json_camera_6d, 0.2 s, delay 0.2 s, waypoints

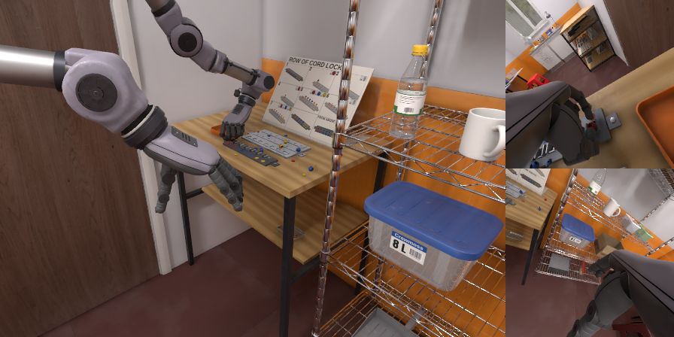R -89 53 529, 1 89 45, 97 -12 22, 96, tips 15 -12 123, 26 105 124, 5 106 125, -16 106 122, -40 102 103. L -73 -103 1207, 0 89 46, 66 -34 66, 5, tips 15 -31 109, 22 -60 110, 5 -43 69, -11 -40 61, -27 -38 56. Base. Camera 1273, -1 -89 -45
{"right": {"position": [-0.089, 0.053, 0.529], "rotation": [-0.248, -0.438, 0.864, 0.969, -0.122, 0.217], "gripper": 0.096, "thumb": [0.015, -0.012, 0.123], "index": [0.026, 0.105, 0.124], "middle": [0.005, 0.106, 0.125], "ring": [-0.016, 0.106, 0.122], "little": [-0.040, 0.102, 0.103]}, "left": {"position": [-0.073, -0.103, 1.207], "rotation": [-0.747, -0.302, 0.592, 0.665, -0.345, 0.663], "gripper": 0.005, "thumb": [0.015, -0.031, 0.109], "index": [0.022, -0.060, 0.110], "middle": [0.005, -0.043, 0.069], "ring": [-0.011, -0.040, 0.061], "little": [-0.027, -0.038, 0.056]}, "base": [0.000, 0.000, 0.000]}

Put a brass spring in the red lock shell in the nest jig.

{"right": {"position": [-0.089, 0.053, 0.529], "rotation": [-0.248, -0.444, 0.861, 0.969, -0.125, 0.215], "gripper": 0.096, "thumb": [0.015, -0.012, 0.123], "index": [0.026, 0.105, 0.124], "middle": [0.005, 0.106, 0.125], "ring": [-0.016, 0.106, 0.122], "little": [-0.040, 0.102, 0.103]}, "left": {"position": [-0.073, -0.106, 1.205], "rotation": [-0.755, -0.297, 0.584, 0.656, -0.352, 0.668], "gripper": 0.007, "thumb": [0.015, -0.030, 0.109], "index": [0.022, -0.062, 0.110], "middle": [0.005, -0.043, 0.074], "ring": [-0.011, -0.040, 0.066], "little": [-0.027, -0.038, 0.059]}, "base": [0.000, 0.000, 0.000]}
